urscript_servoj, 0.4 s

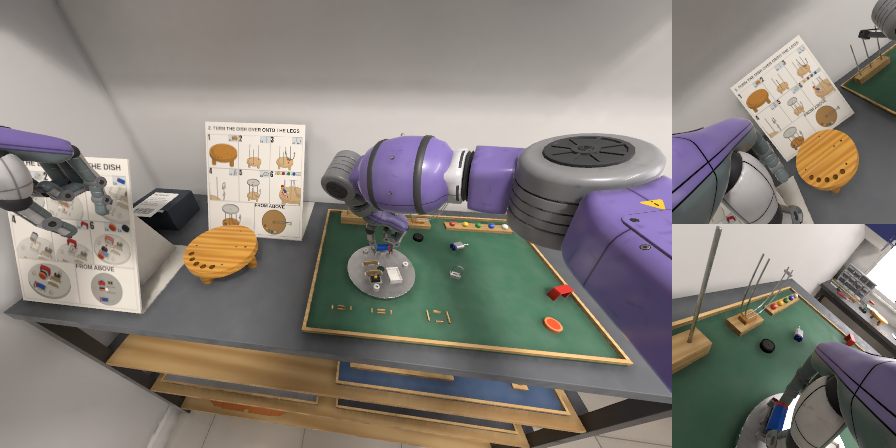R joints 123 13 -107 73 77 -105 143, 578 -117 44, 0 1 -100, 8 -100 -1, 17, tips 15 25 124, 15 68 125, 7 45 63, -10 43 55. L joints 130 89 -69 124 90 -82 28, 421 332 250, 1 0 -100, -99 15 -1, 16, tips 15 -25 124, 15 -69 126, 7 -44 74, -10 -40 66. Torso joints 387. Base. Head 0 39. Camera 185 0 427, 78 0 -63, 0 -100 0
servoj([2.1472, 0.2342, -1.8716, 1.2770, 1.3394, -1.8332, 2.5006]) # right
rq_move(210) # right
set_thumb([0.015, 0.025, 0.124]) # right
set_index([0.015, 0.068, 0.125]) # right
set_middle([0.007, 0.045, 0.063]) # right
set_ring([-0.010, 0.043, 0.055]) # right
servoj([2.2621, 1.5571, -1.2063, 2.1721, 1.5777, -1.4359, 0.4876]) # left
rq_move(211) # left
set_thumb([0.015, -0.025, 0.124]) # left
set_index([0.015, -0.069, 0.126]) # left
set_middle([0.007, -0.044, 0.074]) # left
set_ring([-0.010, -0.040, 0.066]) # left
set_torso([0.387])
set_base([0.000, 0.000, 0.0000])
set_head([-0.0007, 0.6811])

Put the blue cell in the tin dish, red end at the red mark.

servoj([2.1424, 0.2340, -1.8730, 1.2743, 1.3373, -1.8280, 2.4997]) # right
rq_move(206) # right
set_thumb([0.014, 0.023, 0.124]) # right
set_index([0.015, 0.070, 0.125]) # right
set_ring([-0.010, 0.042, 0.056]) # right
servoj([2.2620, 1.5554, -1.2062, 2.1713, 1.5771, -1.4365, 0.4881]) # left
set_thumb([0.015, -0.025, 0.125]) # left
set_index([0.015, -0.068, 0.126]) # left
set_middle([0.007, -0.044, 0.073]) # left
set_head([0.0008, 0.6809])
